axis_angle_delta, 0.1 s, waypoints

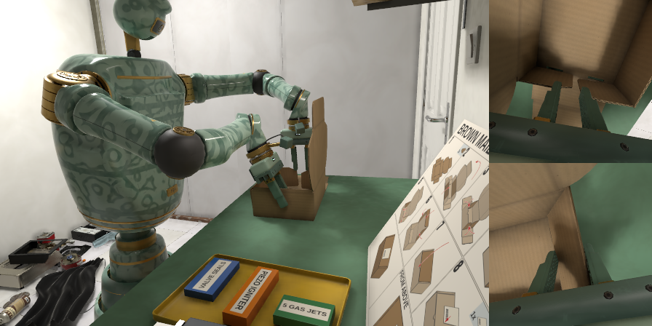R 493 -12 47, 44 -1 -90, -2 -100 0, 39. L 501 212 79, 5 0 -100, -100 2 -5, 28. Base. Camera 676 -833 349, -32 92 -23, 95 32 -6

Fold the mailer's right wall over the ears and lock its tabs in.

right position: 0.1 -0.1 -0.3; rotation: -0.61 -0.79 -0.06 2.2; gripper: 3.7
left position: 0.0 0.2 -0.8; rotation: 0.14 0.99 -0.06 0.9; gripper: 2.9
base: 0.0 0.0 0.0
